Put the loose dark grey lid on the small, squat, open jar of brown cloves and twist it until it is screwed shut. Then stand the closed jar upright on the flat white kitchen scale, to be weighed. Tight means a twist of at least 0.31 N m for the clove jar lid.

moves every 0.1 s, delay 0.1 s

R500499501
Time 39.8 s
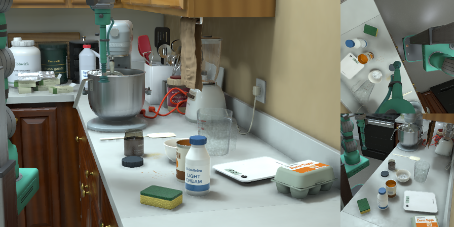C511 R452558651500600500400500503040e364498686

R501502503500496500500
R504508507500491500500
R507515513500487500500
R511521519500484500500
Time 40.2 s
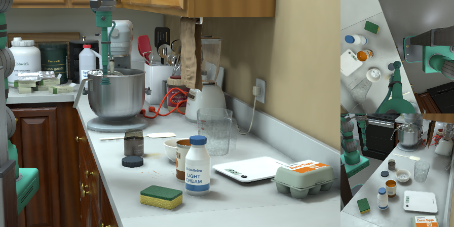C511 R453560653500600500400500494040e364498687

R514528524500483500500
R516533528500482500500
R517535530500482499500
R518537530500483499500
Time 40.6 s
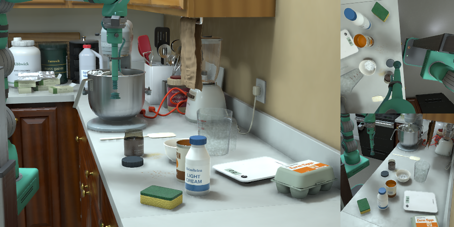C511 R459574664499600500406499467040e366498687

R517538528501483499500
R515540526501482499500
R513541523501482499500
R511543519500483499500
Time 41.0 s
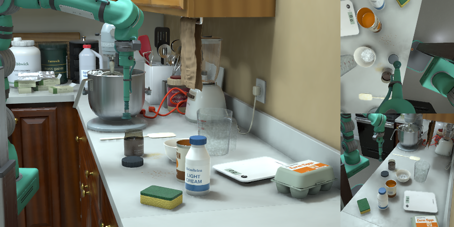C511 R466592676499600500418499443040e371499687

R508541513500484499500
R505536509501485499500
R502527504501489499500
R500518502500494499500
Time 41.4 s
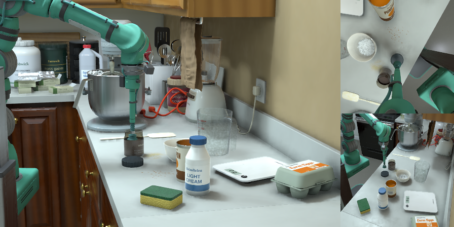C511 R469609681499600500434500425040e378501688

R499509501
hold
hold
hold
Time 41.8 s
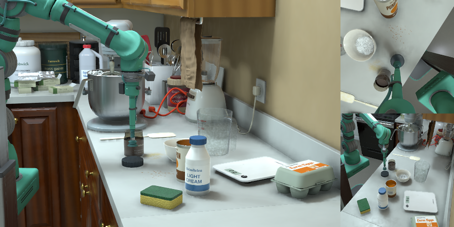C511 R469613681500600500436500423040e380501688

R500500500
R500500500500500500460
R499503501
R499508501
R500515501
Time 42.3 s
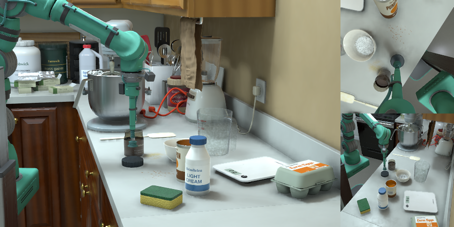C511 R469613681500600500436500423040e380501688

R500520501
R500519501
R500514500
R499511500
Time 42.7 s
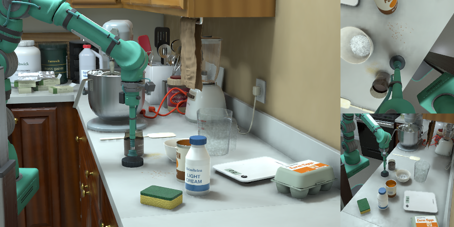C511 R469621682500600500436500423000e383502687

R499509500
R500506501
hold
hold
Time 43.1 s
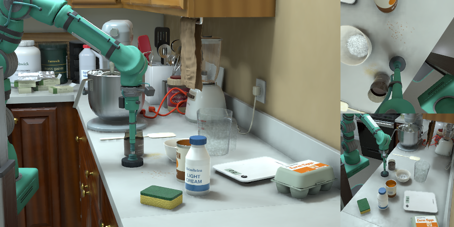C511 R469624681501600500436500423000e384502687

R500498501
R500488501
R500473500500498500500
R500462500500496500500
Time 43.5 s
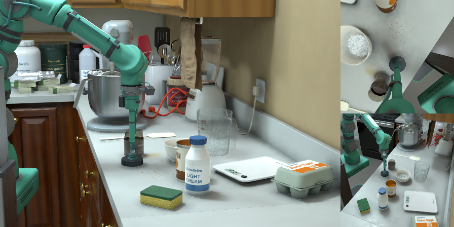C511 R469622682500600500436500423000e383502687

R501454501500495501500
R501451505500495501500
R501458519500494501500
R500469534500494500500
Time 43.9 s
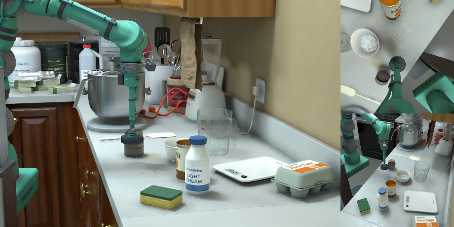C511 R469603682500600500442500419000e376500688

R500484543500494500500
R501496545501494501500
R501504538501495501500
R501507527501496500500
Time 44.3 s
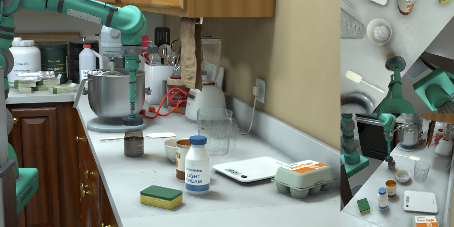C511 R468595699500600499450499414000e375500691

R500507515501497500500
R501506506
R501504502
hold
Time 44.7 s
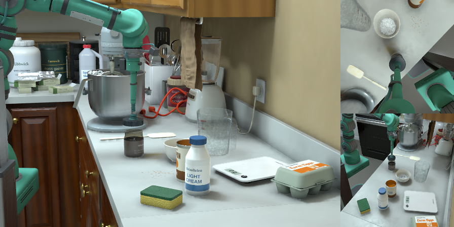C511 R468598707500600500454500411000e376500692

hold
R501506500
R502511500
R502512501
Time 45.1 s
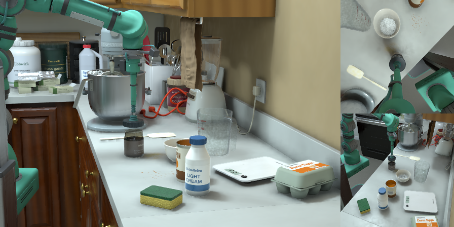C511 R468598707500600500454500411000e376500692

R501510501
R500509501
R501508500
R501508500
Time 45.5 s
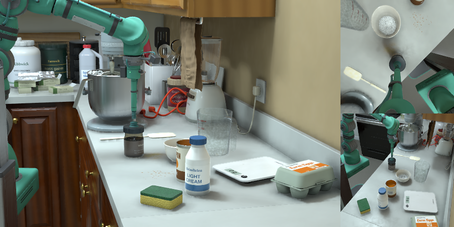C511 R469604707500600500454500411000e378501693

R501507501
R500505501
hold
hold
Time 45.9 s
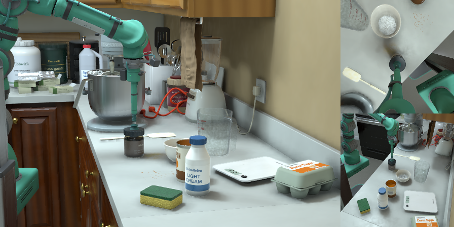C511 R469606707500600500453500411000e378501693

R500509500500508500500
R499514500500516500500
R498518500500518501500
R497523500500519501500
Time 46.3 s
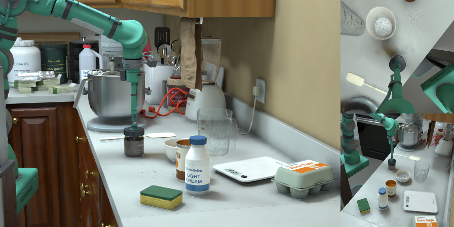C511 R469606707501600500441501420000e378501693

R496526500500519501500
R495526500500521501500
R495524500500529501500
R494521500500537501500
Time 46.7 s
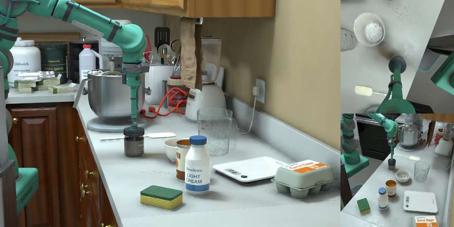C511 R469609707501600500418501442000e379501693

R494522500500540501500
R494522500500541502500
R494522500500541502500
R494523500500541501500
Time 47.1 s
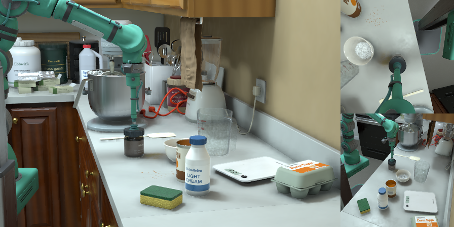C511 R469610707501600500400501499000e379501693

R494523500500542501500
R494524500501542502500
R494524500501541502500
R494525500500541502500
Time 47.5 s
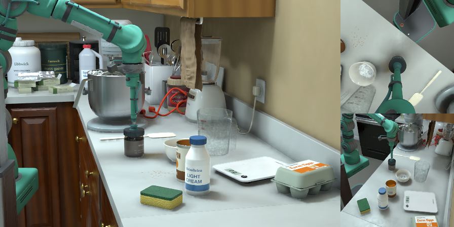C511 R469610707502600500419501558000e379501693

R493525500500541502500
R493525500501542502500
R493526500501542501500
R493526500500541501500
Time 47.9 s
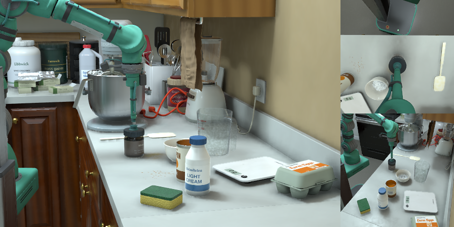C511 R469610707502600500468500595000e379501693

R493527500501540502500
R493527500501540502500
R493528500501540502500
R493528500501539502500
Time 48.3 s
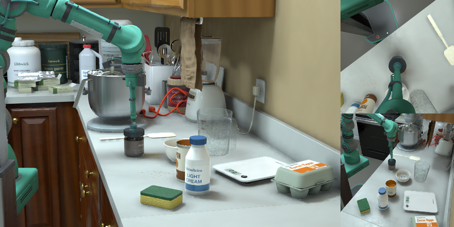C511 R468610707502600500528500596000e378501693

R493529500501539502500e506500500
R493529500501540502500e505500501
R493529499501540502500e505502501
R492530499500540502500e505503501
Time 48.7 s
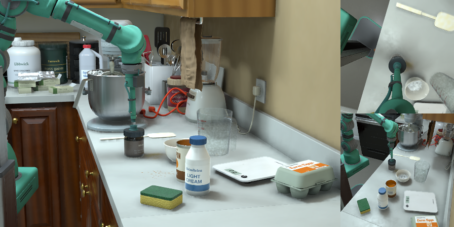C511 R468610707502600500577498563000e379501693

R492530499500540502500e505503501
R492531499501540502500e505503500
R492531499501541502500e505503500
R492532499501541502500e505502501
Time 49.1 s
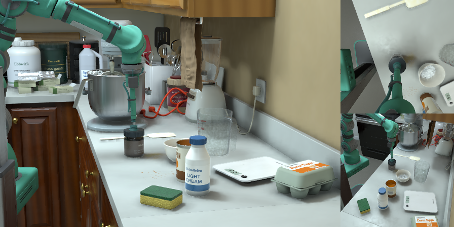C511 R469610707502600500600498508000e379501693

R492532499501541502500e505502500
R492532499501542502500e505503500
R492532499501542502500e505503500
R492531499501542502500e505503500
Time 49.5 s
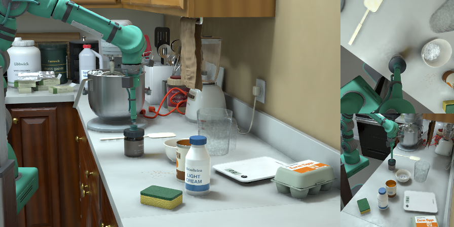C511 R469610707502600500586498448000e379501693

R493531500500542502500e506503501
R493531500500535503500e508503501
R494531500500519503500e509503501
Re509504501
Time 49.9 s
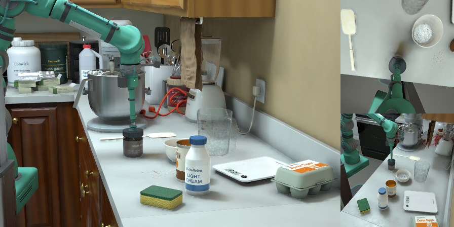C511 R468610707503600501548499412000e378501693

hold
hold
R493532500500509503500
R493533500500517503500
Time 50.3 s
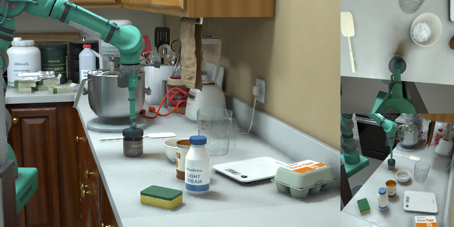C511 R468610707503600500546499411000e378501693

R493533500500519504500
R494534500500518504500
R494534500500512503500
hold
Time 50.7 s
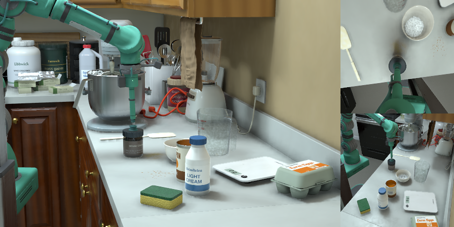C511 R468610707503600500523499403000e378501693

R493534500500503504500
hold
hold
R494531500501501500500
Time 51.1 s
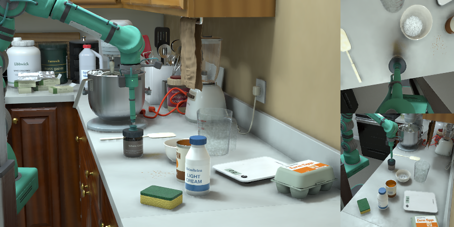C511 R468610707503600500521499402000e378501693

R496528501501501497500
R498525501501501493500
R499521501502501491500
R500517501502501490500
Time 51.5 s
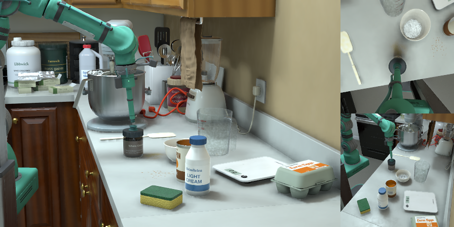C511 R469610707513599502521499402000e373500692

R501513501501501491500
R501507501501501494500
R502499501
R504485500
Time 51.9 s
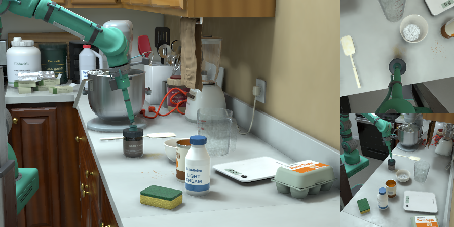C511 R470610707522598504520499402000e365500691

R508469498
R513458495
R520458491500501499500
R530465485500503499500
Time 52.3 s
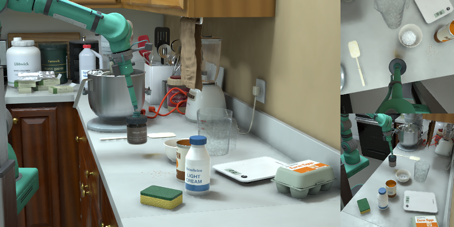C511 R474596706523597504520499402000e364499690

R539475481500504499500
R544488478499504498500
R546496478499504497500
R546499477499505497500
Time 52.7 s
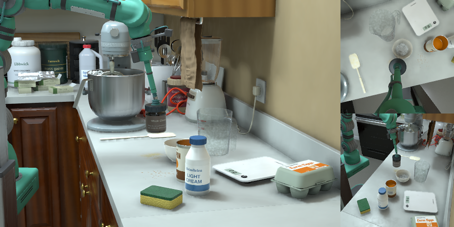C511 R491586697523597502514499401000e376500690

R546500476500505497500
R546500477500504497500
R547500477499504497500
R547500477499505497500
